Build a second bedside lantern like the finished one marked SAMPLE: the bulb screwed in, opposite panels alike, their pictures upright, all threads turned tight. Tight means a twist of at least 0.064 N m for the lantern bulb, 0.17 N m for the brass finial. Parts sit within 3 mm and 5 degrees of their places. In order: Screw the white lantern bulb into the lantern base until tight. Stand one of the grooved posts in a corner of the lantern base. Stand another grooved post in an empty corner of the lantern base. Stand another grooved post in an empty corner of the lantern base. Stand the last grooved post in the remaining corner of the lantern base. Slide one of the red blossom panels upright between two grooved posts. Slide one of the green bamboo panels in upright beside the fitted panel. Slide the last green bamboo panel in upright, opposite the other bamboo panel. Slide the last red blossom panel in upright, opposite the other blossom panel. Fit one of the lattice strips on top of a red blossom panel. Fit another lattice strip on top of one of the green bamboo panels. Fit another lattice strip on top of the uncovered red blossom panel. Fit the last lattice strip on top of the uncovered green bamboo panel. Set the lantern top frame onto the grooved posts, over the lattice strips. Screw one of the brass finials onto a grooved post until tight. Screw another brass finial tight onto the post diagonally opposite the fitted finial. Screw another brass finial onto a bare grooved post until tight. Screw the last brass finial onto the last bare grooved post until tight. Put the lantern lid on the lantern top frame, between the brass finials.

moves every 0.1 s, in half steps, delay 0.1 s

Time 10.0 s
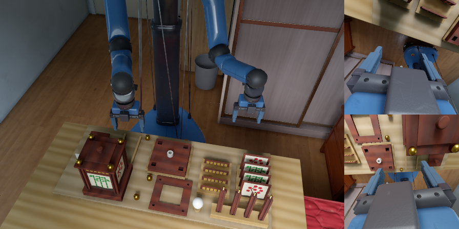C546 R459722443500600500400500508094e447682520 L581740470500600500400500508094e556705542

hold
R499502508
R493506519498500500500
R487512537496500500500
R478520558492500499500
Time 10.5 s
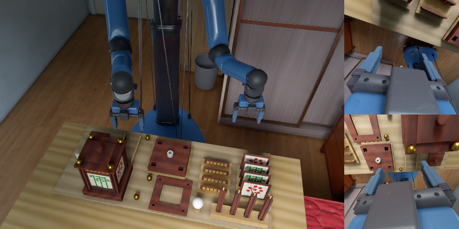C546 R458723446500600499400500508094e446684522 L581741469500600500400500508094e556704542

R471526578490500499500
R468530590490500499500
R469534596492500499500
R468534594492500501500
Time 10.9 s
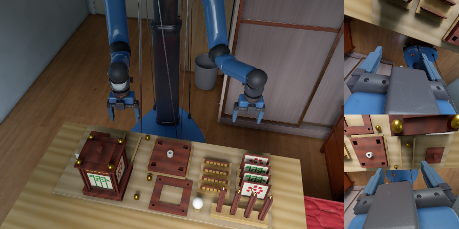C546 R452729464501600491400502508094e442699539 L581740470500600500400500508094e556704542

R466534595494500500500
R467536597496500500500
R467536599500500500500
R465534599
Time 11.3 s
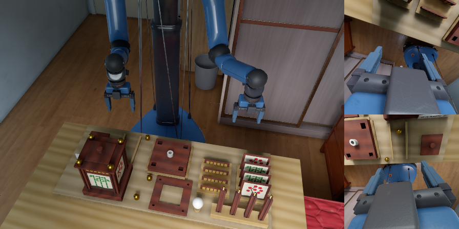C546 R444737485501599487400502507094e438710563 L581740470500600500400500508094e556704542

R467534599504500500500
R467534599508500501500
R467534599510500501500
R467534599512500501500
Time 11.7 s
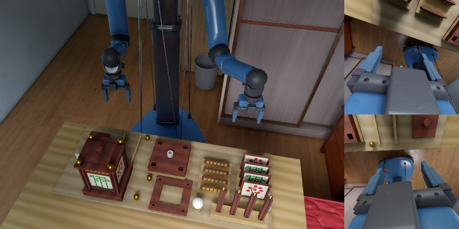C546 R437745507501600490400502507094e436714585 L581740470500600500400500508094e556704542

R468532594512500501500
R472528584510500501500
R478522566508500501500
R485514541
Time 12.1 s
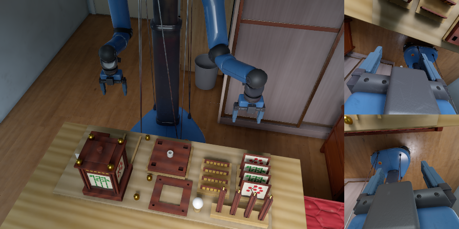C546 R430751527501600498400501507094e437712604 L581740470500600500400500508094e556704542

R491506521502500502500
R499502508
hold
hold
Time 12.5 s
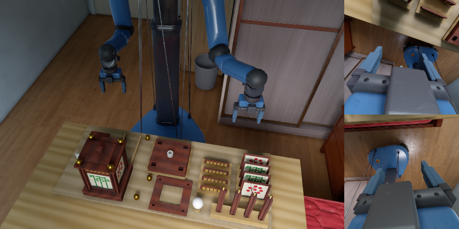C546 R429753531500600500400500507094e438711609 L581740470500600500400500508094e556704542

hold
B500502497
B499509487
B498518475
B498527464
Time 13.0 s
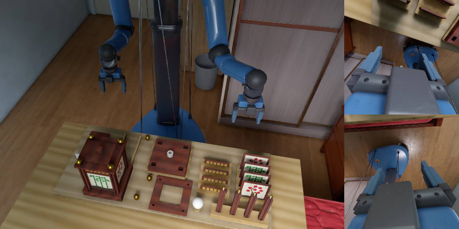C546 R429753532500600500400500509094e440711610 L579740468500600500400500509094e556704541

B498534454
B497540445
B497545437
B498548433
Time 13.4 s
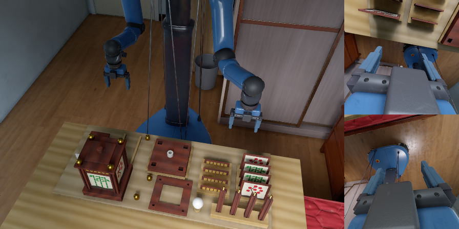C546 R434753541500600500403500523094e456711617 L575740457500600500403500523094e562704532

B498549431
B498549431
B498547434
B498544439
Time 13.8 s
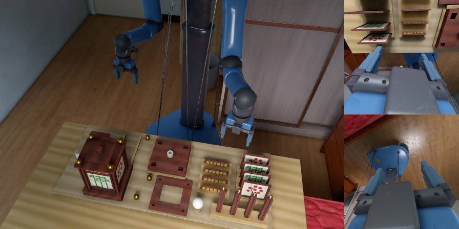C546 R444753553500600500410500543094e481711622 L563740441500600500410500543094e567704517

B497539445
L498498501 B497533454
B498525465
B499517476
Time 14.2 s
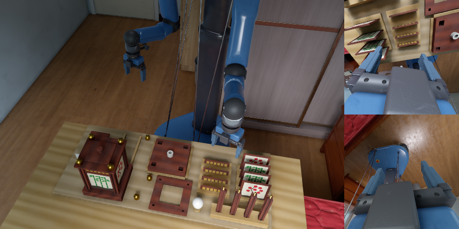C546 R454753561499600500418500558094e502711623 L553741430500600500418500558094e568704505

B499508488
B498504494
B495506489
B490512479
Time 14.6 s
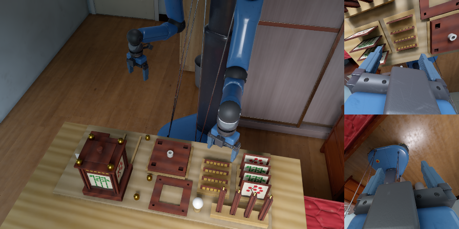C546 R457753563500600500421500562094e508711622 L549741427500600500421500562094e568704501

B485519469
B481524460
B478529453
B476533447
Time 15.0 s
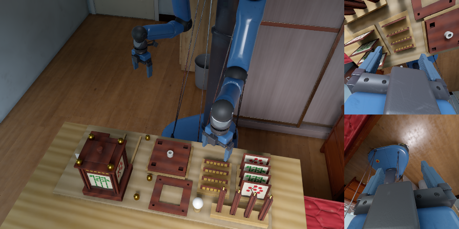C546 R464753572500600500427500569094e521711626 L543740428500600500427500569094e570704500

B475535442
B474536439
B473537438
B473537438
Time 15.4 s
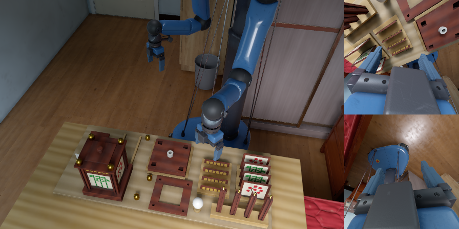C546 R482753585500600500440500580094e546711629 L534740430500600500441500580094e573704496

B474536441
B476533445
B478529451
B482525459
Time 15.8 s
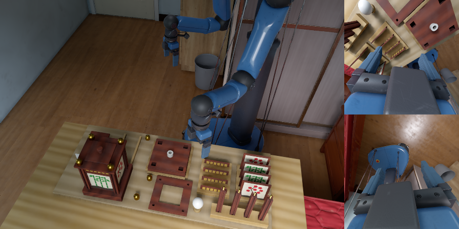C546 R502753596499600500456500590094e574711627 L525740434500600500456500590094e575704492

B485520467
B489514475
B494507486
hold
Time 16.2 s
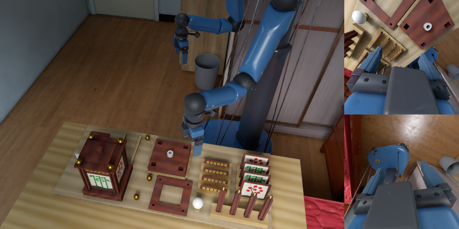C546 R514753600499600500466500594094e589711624 L520740437500600500466500594094e576704489

hold
hold
hold
hold
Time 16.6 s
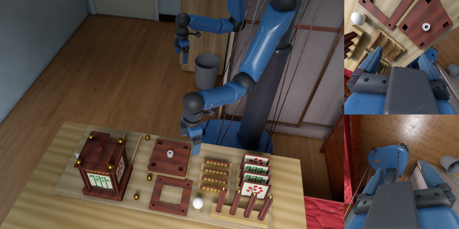C546 R515753601500600500467500594094e590711624 L519740437500600500467500594094e576704489

hold
hold
hold
hold
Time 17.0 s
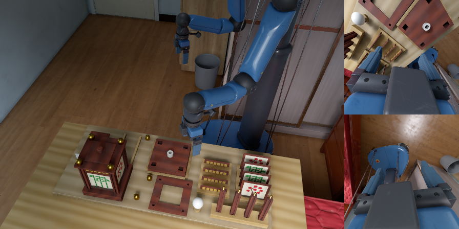C546 R515753601500600500467500594094e590711624 L520740437500600500467500594094e576704489

R500502500 L500502500
R500512500e500514500 L500512500e500514500
R500528500e500532500 L500530500e500530500
R500542500e500540500 L500542500e500540500
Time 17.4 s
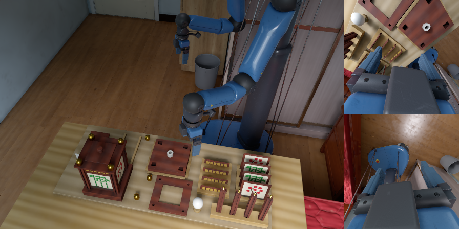C546 R515754601500600500467500594094e590712624 L519742437500600500467500594094e576706489

R500550500e502540501 L500550500e502542501
R500546500e502540501 L500546500e502542501
R500542500e500540500 L500540500e500540500
R500540500e500540500 L500538500e500540500
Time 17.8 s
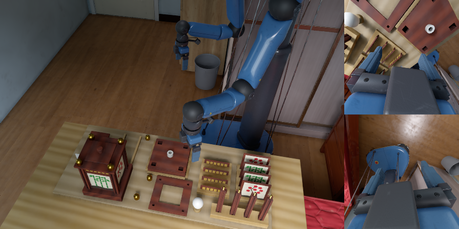C546 R515764601500600500467500594094e590721624 L519752437500600500467500594094e576715489

R502534501e500540500 L502534501e500540500
R502522501e498536499 L502522501e498534499
R500508500
hold
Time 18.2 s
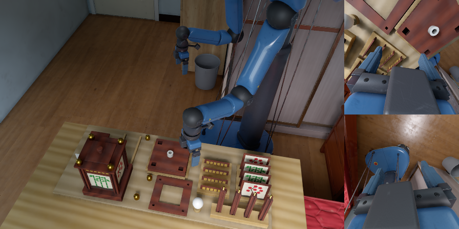C546 R515772601500600500467500594094e590730624 L520759437500600500467500594094e576723489

hold
hold
hold
L500502494500494500468
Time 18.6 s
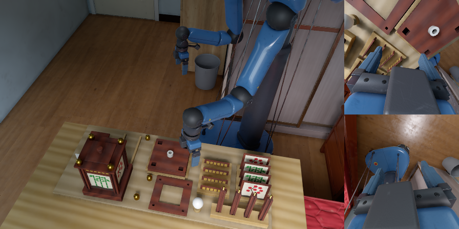C546 R515772601500600500467500594094e590730624 L519759437500600500467500594094e576724489

L500502487500486500500
L504504476500472500500
L506506464500460500500
L507508451500446500500
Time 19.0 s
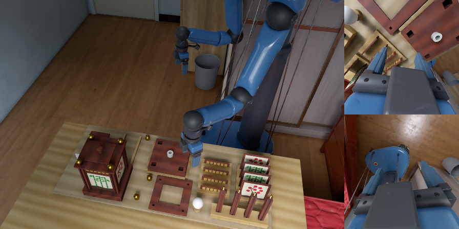C546 R515772601500600500467500594094e590730624 L520760433500600500452500588064e576723487

L509510439500432500500
L511512427500420500500
L511514421498412499500
L512514419498410499500
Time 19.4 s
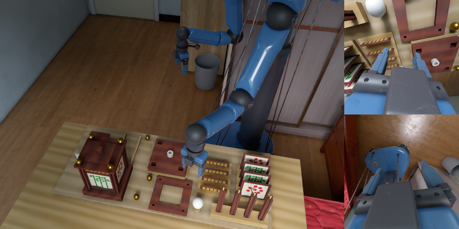C546 R515772601500600500467500594094e590730624 L522763419500600501413500549062e574719480

L512514419499410502500
L512512426499416502500
L509510433498426499500
L506508447498440499500
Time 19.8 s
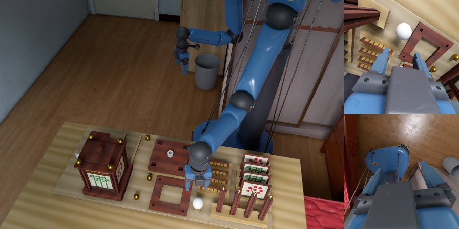C546 R515772601500600500467500594094e590730624 L525766402500600501401500485062e571711468

L506506460498454499500
L505504474498470499500
L504500484499482502500
L501498492499492502500
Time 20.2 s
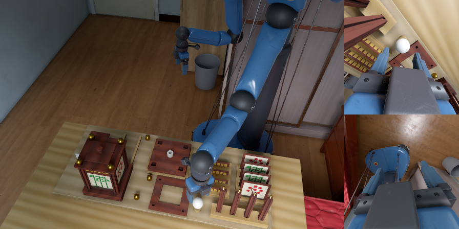C546 R515772601500600500467500594094e590730624 L526768394501600500411501455062e569704461

hold
hold
L499502502500500500500
hold
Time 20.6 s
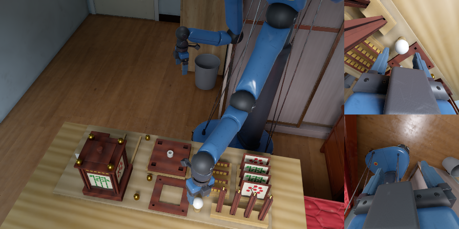C546 R515772601500600500467500594094e590730624 L526767393500600500412500453062e569704460

L502508501
L502516501
L500532500
L501544498
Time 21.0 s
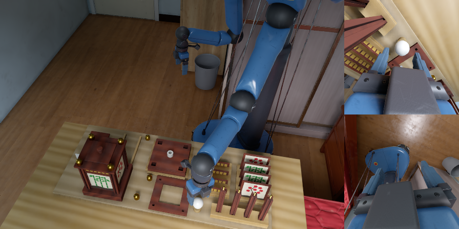C546 R515772601500600500467500594094e590730624 L526770393500600500412500453062e569704460

L501544498
L501536498
L500526500
L500518500
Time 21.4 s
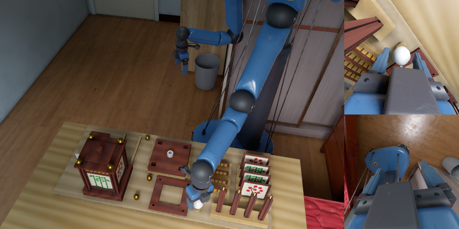C546 R515772601500600500467500594094e590730624 L526780393500600500412500453062e568701458

L500508500
L500502500
hold
L500500500500500500497
hold
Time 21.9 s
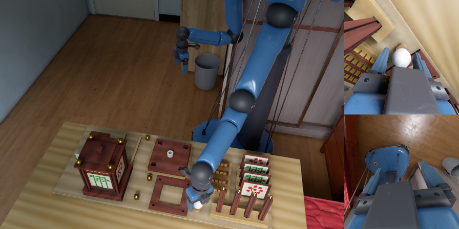C546 R515772601500600500467500594094e590730624 L526781393500600500412500453062e568700457

hold
L500498500500500500497
hold
L502500501500500500497
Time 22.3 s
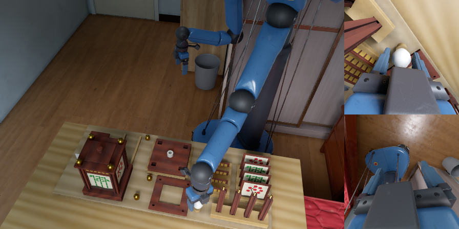C546 R515772601500600500467500594094e590730624 L526781393500600500412500453057e568700457

hold
L499500502500500500497
hold
L500498500500500500497
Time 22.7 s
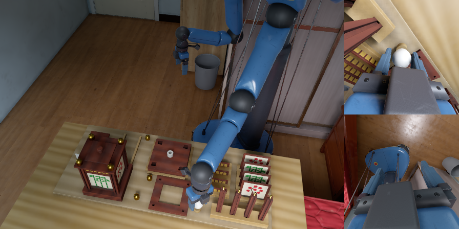C546 R515772601500600500467500594094e590730624 L526782393500600500412500453051e568700457

hold
L500500500500500500497
L500500500
L500498500500500500497
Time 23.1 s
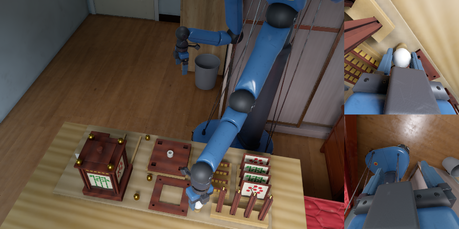C546 R515772601500600500467500594094e590730624 L526782393500600500412500453045e568700457

hold
L500500500500500500497
hold
hold
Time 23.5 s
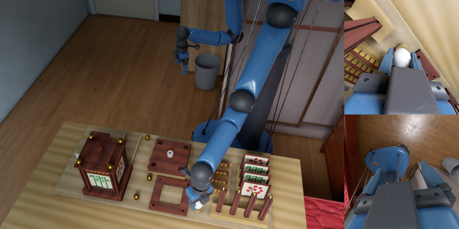C546 R515772601500600500467500594094e590730624 L526781393500600500412500453042e568700457

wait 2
R500496500 L502496501
R500486500e500486500 L502486501e501490503
R500472500e500470500 L500472500e500470500
R500458500e500460500 L500458500e500462500
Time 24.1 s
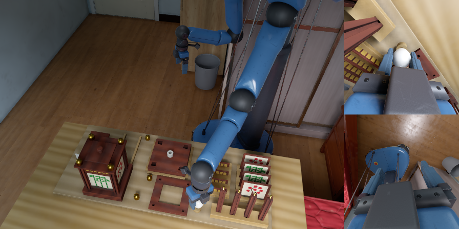C546 R515770601500600500467500594094e590729624 L526779393500600500412500453042e568699457

R502450501e498460499 L499448502e502464505
R502450501e498460499 L500450500e501464503
R500458500e500462500 L502458501e500462500
R500462500e500460500 L502462501e500462500
